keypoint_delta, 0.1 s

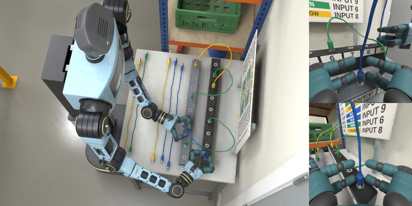R 165 1727 368, 69 6 72, 72 -1 -69, 18, tips 19 -18 109, 19 17 109, -19 17 109, -19 -17 109. L 91 1776 475, 87 6 -49, -49 2 -87, 18, tips 19 18 109, 19 -16 108, -19 -17 109, -19 17 109. Base. Camera 1849, -4 94 33, 100 4 0

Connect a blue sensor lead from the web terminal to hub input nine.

R500500500496500504503500497t500498500i500502500m500501500r500499500 L500500500497500497502500505t500501500i500498500m500499500r500501500 B500500500
